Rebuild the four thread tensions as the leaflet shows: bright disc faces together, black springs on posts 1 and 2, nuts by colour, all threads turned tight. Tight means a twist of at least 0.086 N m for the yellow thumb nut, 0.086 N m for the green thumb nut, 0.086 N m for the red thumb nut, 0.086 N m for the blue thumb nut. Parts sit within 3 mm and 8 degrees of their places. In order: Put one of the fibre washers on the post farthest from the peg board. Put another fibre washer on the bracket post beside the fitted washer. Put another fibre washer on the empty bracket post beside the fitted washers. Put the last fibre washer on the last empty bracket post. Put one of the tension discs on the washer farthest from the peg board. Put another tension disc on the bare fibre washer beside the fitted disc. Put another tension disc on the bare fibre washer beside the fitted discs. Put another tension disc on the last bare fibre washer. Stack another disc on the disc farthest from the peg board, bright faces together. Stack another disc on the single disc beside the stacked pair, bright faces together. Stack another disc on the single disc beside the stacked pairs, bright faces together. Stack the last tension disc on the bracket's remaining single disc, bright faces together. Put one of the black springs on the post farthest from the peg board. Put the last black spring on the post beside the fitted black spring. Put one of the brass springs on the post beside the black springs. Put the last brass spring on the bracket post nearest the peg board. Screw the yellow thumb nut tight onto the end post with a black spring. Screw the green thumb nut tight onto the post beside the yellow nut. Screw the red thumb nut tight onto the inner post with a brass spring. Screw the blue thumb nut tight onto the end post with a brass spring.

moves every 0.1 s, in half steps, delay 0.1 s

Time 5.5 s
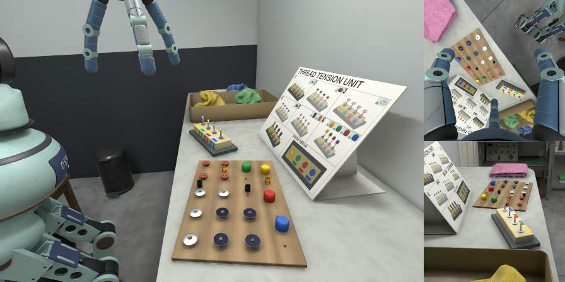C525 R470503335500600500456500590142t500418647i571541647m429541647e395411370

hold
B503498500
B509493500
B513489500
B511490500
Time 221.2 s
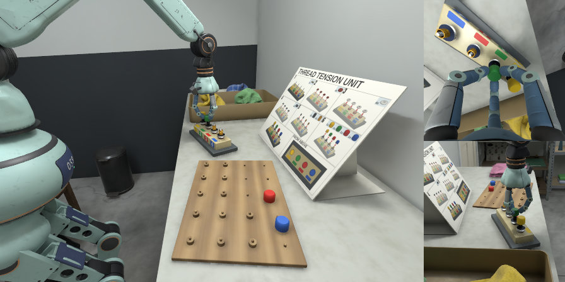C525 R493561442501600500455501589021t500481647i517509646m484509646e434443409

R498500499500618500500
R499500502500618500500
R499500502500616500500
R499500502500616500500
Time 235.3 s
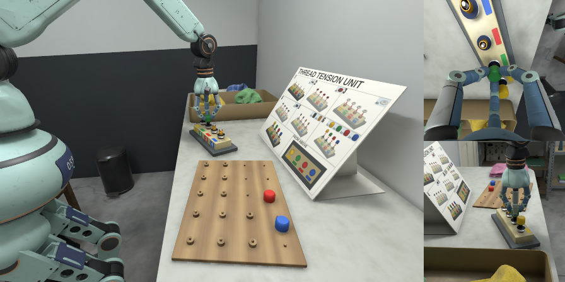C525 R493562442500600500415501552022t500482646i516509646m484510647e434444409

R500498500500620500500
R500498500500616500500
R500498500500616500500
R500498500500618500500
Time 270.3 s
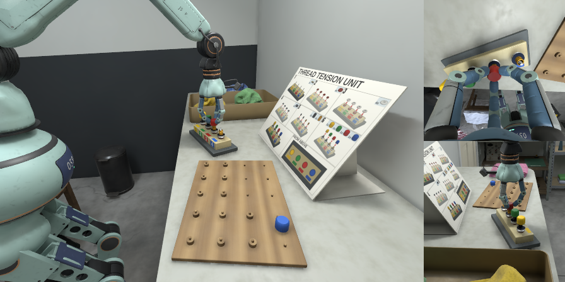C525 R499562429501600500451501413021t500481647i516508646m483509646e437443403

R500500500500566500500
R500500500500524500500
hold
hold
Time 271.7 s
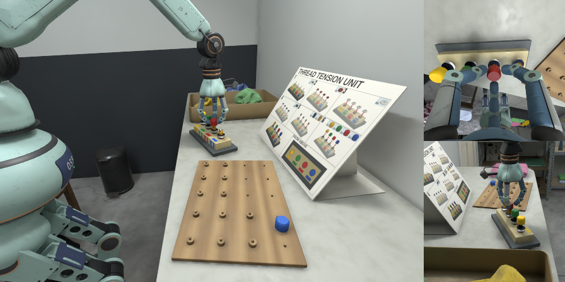C525 R499561429500600500499500400031t500476647i520511647m479511646e437443403

R500500500502382501500
R500500500502384501500
R500500500500384500500
R500500500500384500500
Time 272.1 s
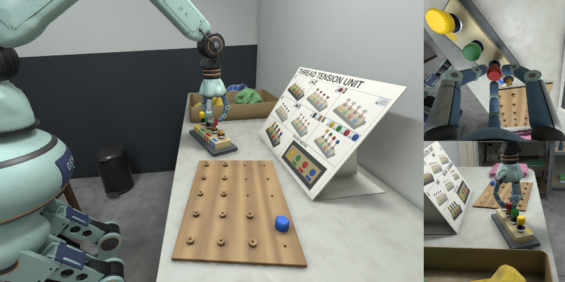C525 R499561429500600500578500437031t500476647i521512647m479511646e437444403

R500500500500382500500
R501500498500382500500
R500500500500384500500
R500500500500382500500
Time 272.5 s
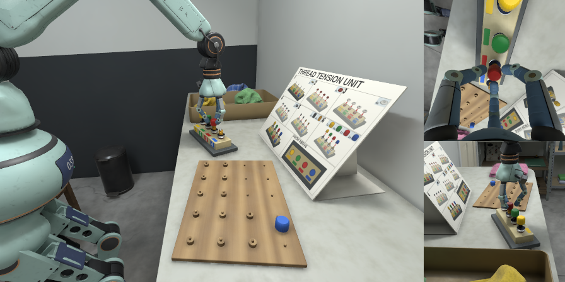C525 R499561429500600500598500521031t500476647i521512647m479511646e437444403

R500500500500382500500
R500500500500382500500
R500500500500384500500
R500500500500382500500
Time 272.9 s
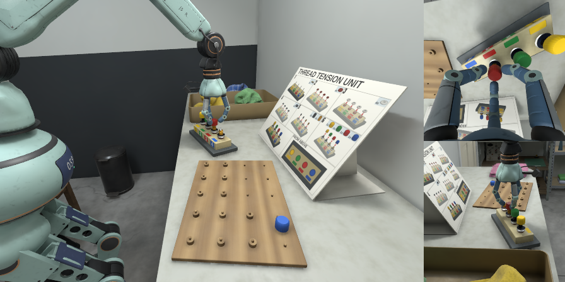C525 R499561429500600500534500594031t500476647i521512647m479511646e437444403

R500500500500384500500
R500500500500384500500
R500500500500384500500
R500500500500384500500
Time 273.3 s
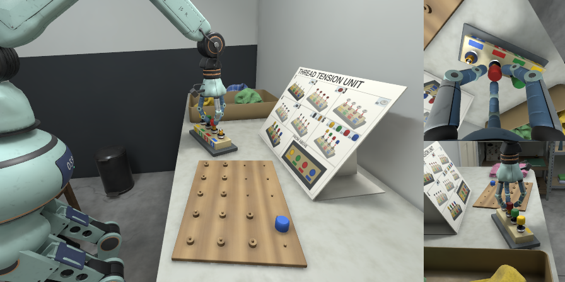C525 R499561429500600500459500591031t500476647i521512647m479511646e437444403

R500500500500382500500
R500500500500384500500
R500500500500384500500
R500500500500392500500
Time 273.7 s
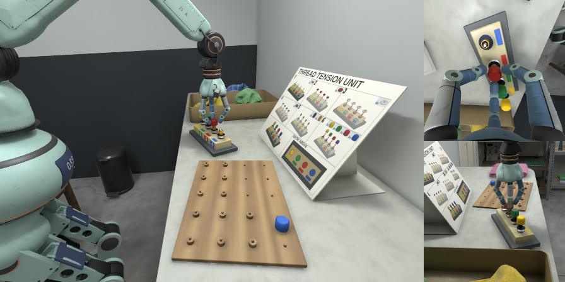C525 R499561429500600500401500514031t500476647i521512647m479511646e437444403

R500500500500434500500
R500500500500476500500
hold
hold
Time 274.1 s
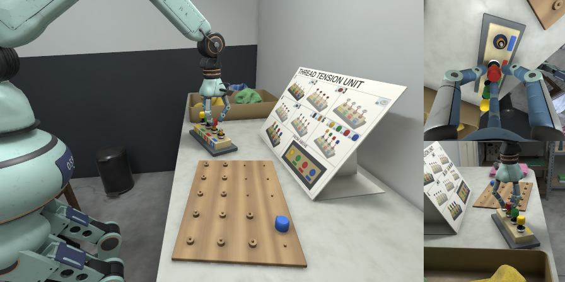C525 R499561429500600499401500484031t500476647i521512647m479511646e437444403

Rt500505500i495498500m504498500
hold
Rt500505500i495497500m504498500
Rt500501500i495497500m500501500
R500500500500502500500t500503498i496498498m504498498
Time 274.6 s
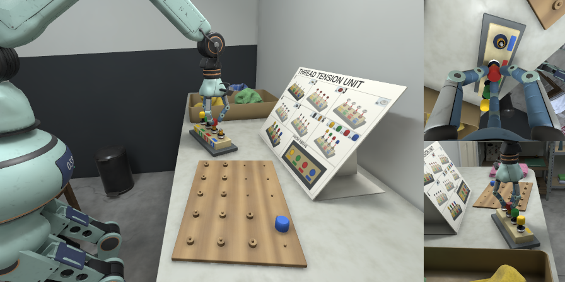C525 R499561429500600500401500485025t500480647i517510647m481510647e437444403

R500500500500510500500t500508496i491494495m510494495
R499500502500550500500t500510495i489493493m513492494
R499500502500592500500i489494494
R500500500500610500500t500510496i488494493
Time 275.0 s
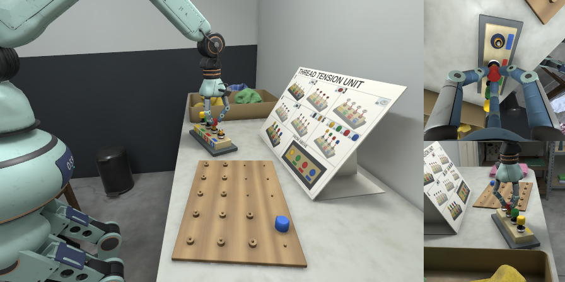C525 R499562429500600500400500502022t500481646i516508647m483510646e437444403

R500500500500616500500t500511496i485494493m512492494
R500500500498618499500t500512495i484493492m514490493
R502500501500618500500t500513494i483493491m515490492
R502500501500616500500i483492491
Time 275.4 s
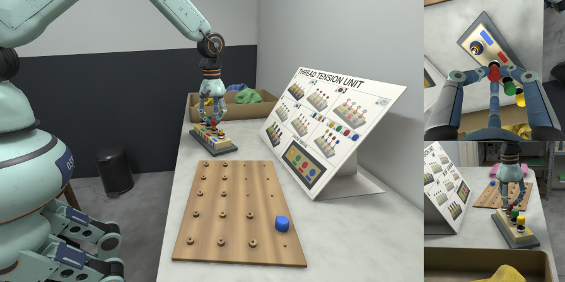C525 R499562429500600499437500577022t500482646i516509646m483510646e437444403

R502500501500616500500
R502500501500618500500
R503500499500616500500
R503500499500618500500
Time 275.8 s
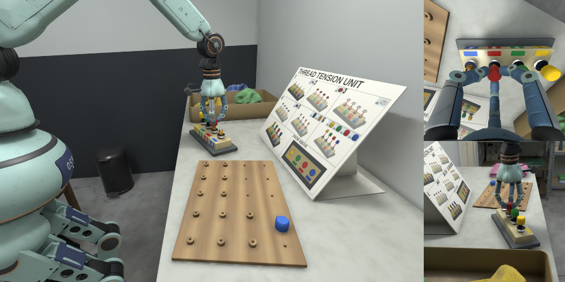C525 R499562429500600500520500598021t500482646i516509646m483510646e437444403

R503500499500616500500m514489492
R501500498500618500500
R501500498500618500500
R501500498500618500500
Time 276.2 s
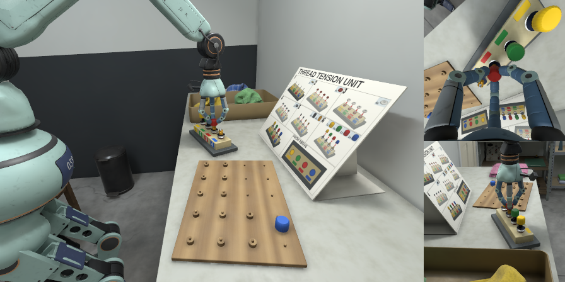C525 R499562429500600500588500547021t500482646i516509646m483510646e437444403

R502500497500616500500i482493491m514489492
R502500497500618500500
R501500498500616500500
R499500497500616500500
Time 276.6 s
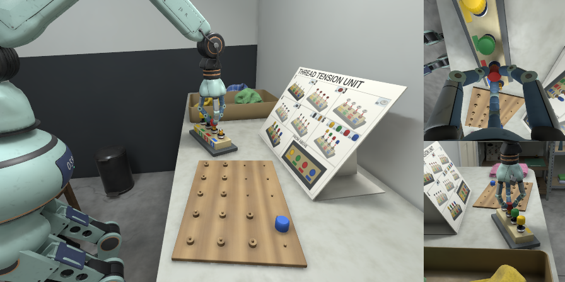C525 R499562430500600500587500450021t500482646i516509646m483510646e437444403

R499500497500618500500
R499500497500616500500
R499500497500618500500
R499500497500616500500
